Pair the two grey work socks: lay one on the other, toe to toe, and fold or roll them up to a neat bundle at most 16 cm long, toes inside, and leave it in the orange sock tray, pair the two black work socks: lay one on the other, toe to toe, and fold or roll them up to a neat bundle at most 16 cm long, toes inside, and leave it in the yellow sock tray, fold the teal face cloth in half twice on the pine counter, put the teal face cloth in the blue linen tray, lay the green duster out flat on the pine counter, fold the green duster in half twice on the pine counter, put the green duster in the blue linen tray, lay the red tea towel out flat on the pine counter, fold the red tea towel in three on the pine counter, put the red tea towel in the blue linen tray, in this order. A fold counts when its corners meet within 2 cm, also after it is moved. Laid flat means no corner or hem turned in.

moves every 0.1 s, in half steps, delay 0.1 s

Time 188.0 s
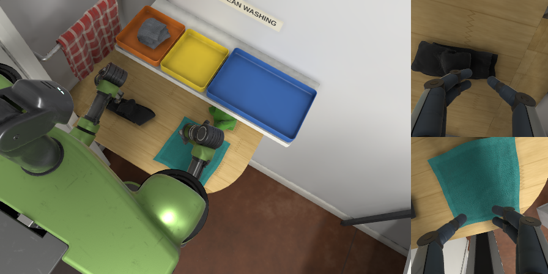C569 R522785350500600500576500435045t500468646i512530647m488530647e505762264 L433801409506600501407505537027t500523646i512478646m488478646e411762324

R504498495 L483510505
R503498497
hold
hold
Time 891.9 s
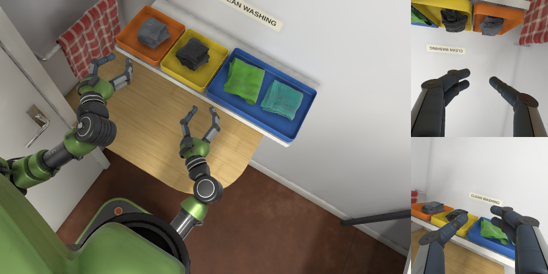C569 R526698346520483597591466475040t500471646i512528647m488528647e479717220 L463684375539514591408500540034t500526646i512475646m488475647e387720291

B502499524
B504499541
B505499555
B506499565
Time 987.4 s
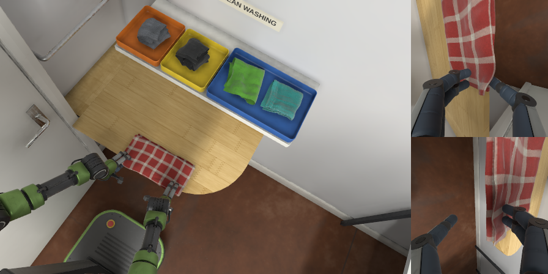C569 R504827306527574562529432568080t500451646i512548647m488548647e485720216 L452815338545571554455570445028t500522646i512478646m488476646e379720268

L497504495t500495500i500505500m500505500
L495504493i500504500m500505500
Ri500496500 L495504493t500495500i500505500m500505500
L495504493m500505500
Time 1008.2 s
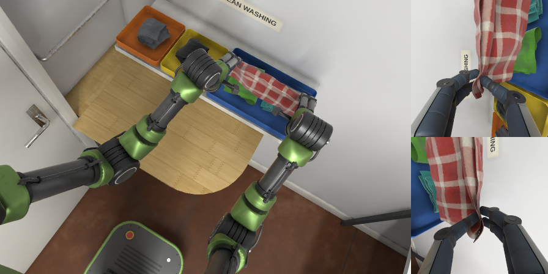C569 R602688356536540584516408537000t500491646i512507648m488508648e548700258 L550688386558540571474592469000t500510646i512492648m488494647e467695305

R528498551497500500500 L528498548497500503500
R528500548496500502500 L526500550497500503500
R528500548496500502500 L526502550497500503500
R528500548496500502500 L526502550497500503500
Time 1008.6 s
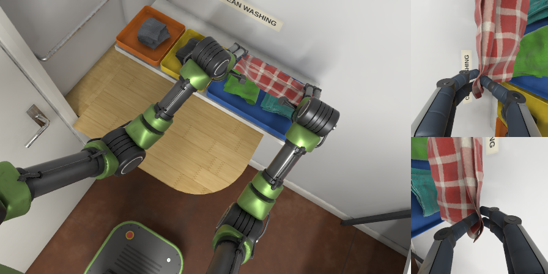C569 R607688365536542583517409539000t500491646i512507648m488508648e551694263 L554688394557542570473591467000t500510646i512492648m488494647e471689310

R528502548496500502500 L526502550496500502500
R526502550496500502500 L526502550496500502500
R526502550 L526502550496500502500
R525504549497500500500 L525504549497500503500
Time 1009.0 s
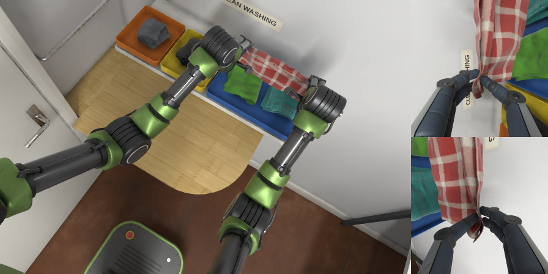C569 R612689373535545582518410541000t500491646i512507648m488508648e554687269 L559689402557545569472590465000t500510646i512492648m488494647e475681315

R523506545497500500500 L523506545
R520506539497500500500 L520506539499500502500
R516504531497500500500 L516504531499500502500
R511504522 L510502523
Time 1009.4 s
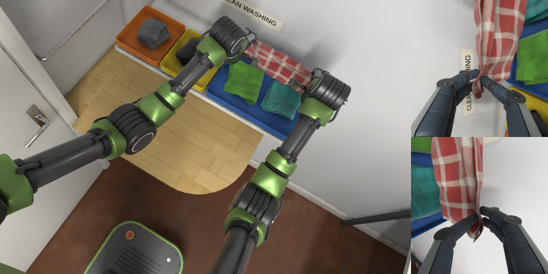C569 R616690380535546582518411542000t500490646i512507648m488508648e557680273 L563690410556546569471589464000t500510646i512492648m488494647e478673319

R506500512 L506502512
hold
hold
hold
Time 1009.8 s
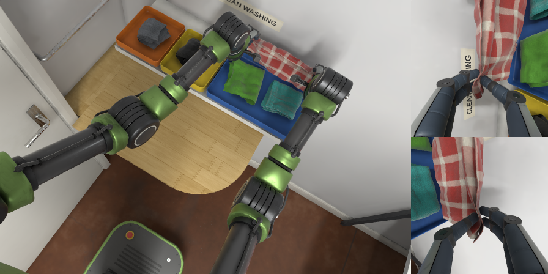C569 R618691382535547581519412543000t500490646i512507648m488508648e557678275 L565691412556547568470588464000t500510646i512492648m488494647e479670321

hold
hold
hold
hold
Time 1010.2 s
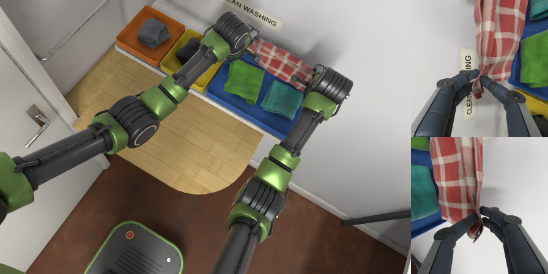C569 R618691382535547581519412543000t500490646i512507648m488508648e557678275 L565691412556547569470588464000t500510646i512492648m488494647e479670321

hold
R499500502 L494500498
R500502503 L494502498
R502506507499500502500 L496506499
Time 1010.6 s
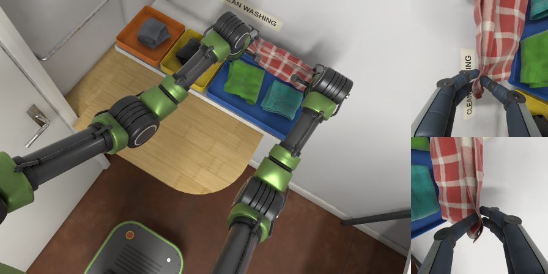C569 R618691383535547581519412543000t500490646i512507648m488508648e558677275 L565691412556547569470588464000t500510646i512492648m488494647e479670321

R502510510 L497508497497500500500
R504512511497500500500 L497512497
R502516510 L497514497
R501514506497500500500 L497516497499500502500
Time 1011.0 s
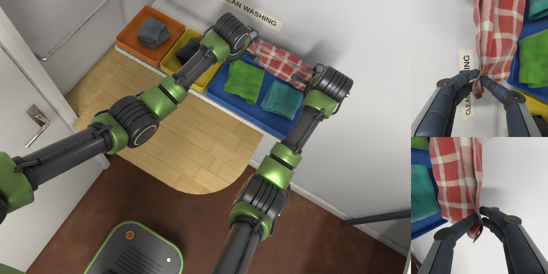C569 R619693384534547581519412543000t500490646i512507648m488508648e558676276 L565692412556547568470588463000t500510646i512492648m488494647e479670321

R499516502 L495516496499500502500
R495516496 L494516492
R492518491497500500500 L490516487497500503500
R490518487 L488516483
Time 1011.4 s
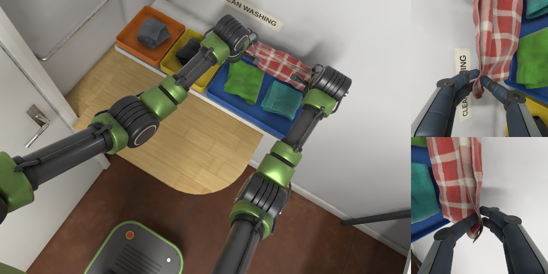C569 R619695385534549580519413545000t500490646i512507648m488508648e558674276 L565695412555548568469588463000t500510646i512492648m488494647e478670321

R490518484497500500500 L487516481
R490518484 L488516483499500502500
R490518484496500502500 L488516483496500502500
R488516483 L489514486
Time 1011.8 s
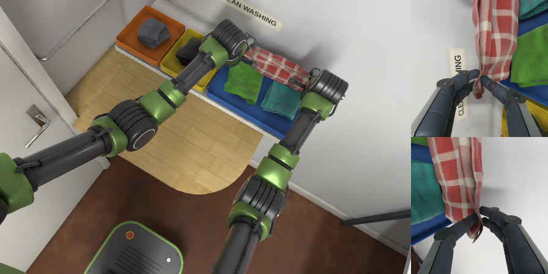C569 R618699383534550580520413546000t500490646i512507648m488508648e557677275 L563698410555550567468587462000t500510646i512492648m488494647e478673319

R488514483496500502500 L489516486496500502500
R488516483 L490514487
R488516483496500502500 L490514487497500503500
R488516483 L491512485
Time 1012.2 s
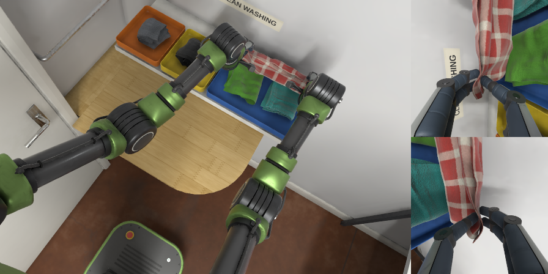C569 R617701381534552579520414547000t500490646i512507648m488508648e557679274 L562701408554552566467586460000t500510646i512492648m488494647e477675318

R488514483496500502500 L489514486497500503500
R488516483496500502500 L489514486497500503500
R488516483496500502500 L489516486496500502500
R488516483496500502500 L489514486495500503500
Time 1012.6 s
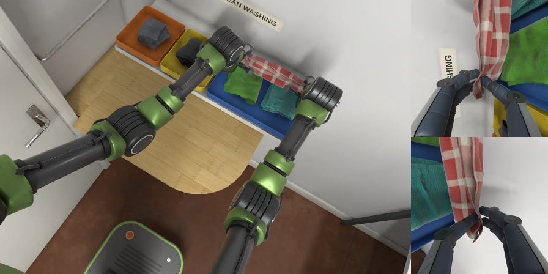C569 R615704379533553578521416549000t500490646i512507648m488508648e556682272 L561703406553553566466584459000t500510646i512492648m488494647e476677317

R490514484496500502500 L490514484
R490512484496500502500 L490514487497500503500
R491512485496500502500 L490514487497500503500
R492510488 L492510488
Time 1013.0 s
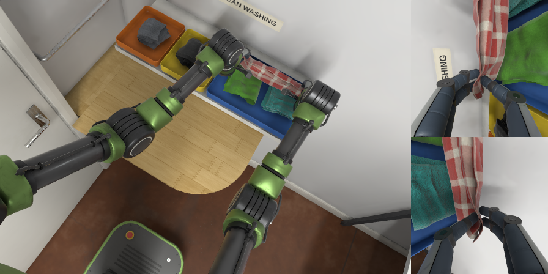C569 R614707377532556577522417551000t500490646i512507648m488508648e555684271 L560706404553556564465583457000t500510646i512492648m488494647e476679316

R492506491497500500500 L492506491496500502500
L495504493
hold
L497500497500500500500
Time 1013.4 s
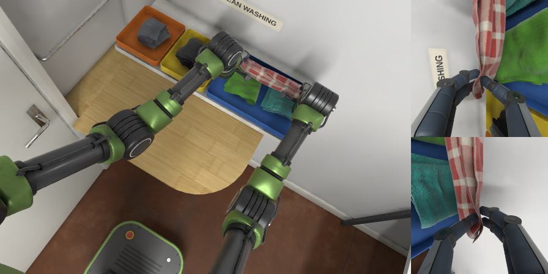C569 R613709375532557576523418552000t500490646i512507648m488508648e555685271 L559707403552557563464582456000t500510646i512492648m488494647e475679316

R497498497
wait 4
L494496498
hold
R495496496
hold
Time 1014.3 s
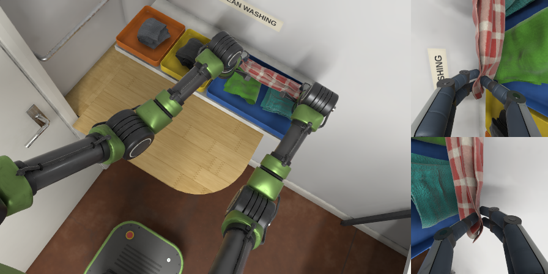C569 R613709375532557576523418552000t500490646i512507648m488508648e555685271 L559708403552557563463582456000t500510646i512492648m488494647e475680316

hold
R497498497
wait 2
R497500497 L495500496
R495502493499500502500 L495502493
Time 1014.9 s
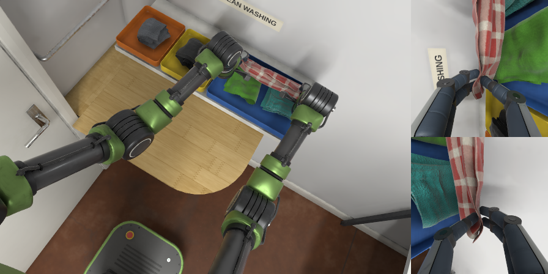C569 R613709375532557575523418552000t500490646i512507648m488508648e554685270 L559708403552557563463582456000t500510646i512492648m488494647e475680316

R492506491 L492506491499500502500
R490508487496500502500 L492508488497500503500
R490510484496500502500 L490512487495500503500
R488512483494500501500 L490514484495500503500
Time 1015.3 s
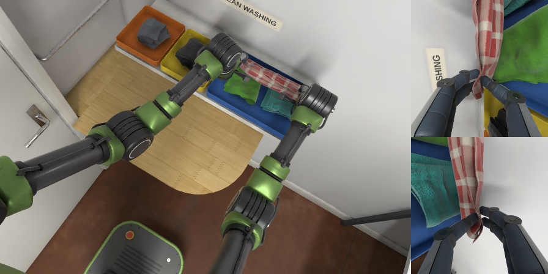C569 R612710374532558575523419553000t500490646i512507648m488508648e554686270 L558709402551558563463581455000t500510646i512492648m488494647e475680315

R487516481493500502500 L488516483495500503500
R487518481493500502500 L487518481495500503500
R487516481493500502500 L487518481496500505500
R488516480495500503500 L487518481496500505500
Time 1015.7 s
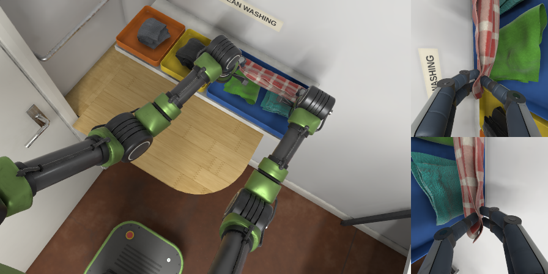C569 R611713371531561573524421557000t500490646i512507648m488508648e553687269 L557712399550562561461579452000t500510646i512492648m488494647e474682314

R488516480495500503500 L488518480496500505500
R488516480495500503500 L488518480495500503500
R488516480493500502500 L488518480495500503500
R488516480493500502500 L487518481493500505500
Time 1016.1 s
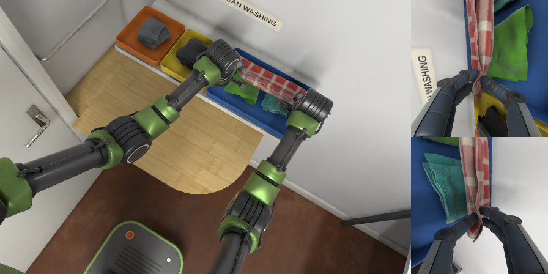C569 R609716368530564571526423559000t500490646i512507648m488508648e553689267 L555715396548564559459577450000t500510646i512492648m488494647e474684313

R485516480493500502500 L487518481
R485516480493500502500 L487516481493500505500
R487516481493500502500 L488516480493500505500
R488516480493502502500 L488516480493500505500
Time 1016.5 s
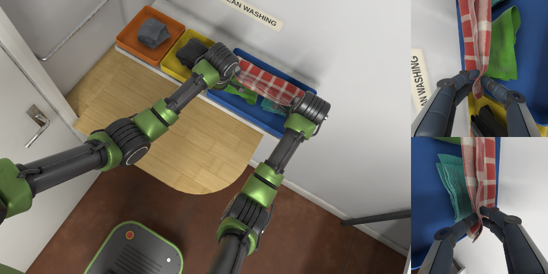C569 R608718365529567569526426561000t500490646i512507648m488508648e552690267 L554718394547567558458574448000t500510646i512492648m488494647e473685312

R488516480492500504500 L488516480493500505500
R488516480492500504500 L487516481493500505500
R487514481492500504500 L488514483493500505500
R488512483492500504500 L489512486493500505500
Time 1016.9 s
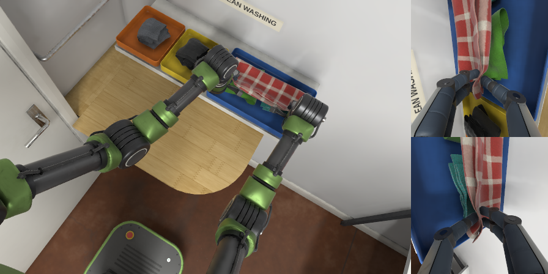C569 R606722362528571565528429565000t500490646i512507648m488508648e551692265 L552721391545571555455571445000t500510646i512492648m488494647e473686312

R490508487 L490510487
R492506488496500502500 L493508489496500505500
R494504492496500502500 L494504492
hold
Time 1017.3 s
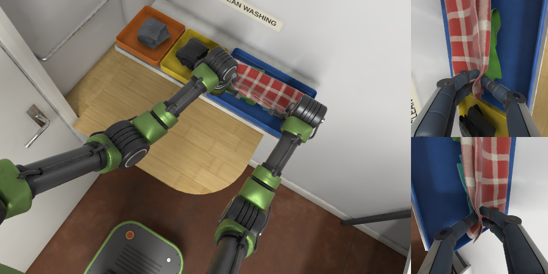C569 R605723361527572563529431566000t500490646i512507648m488508648e551692265 L552723389543573553454569444000t500510646i512492648m488494647e472687311

hold
hold
hold
L500502500496502502500
L503504503493506505500
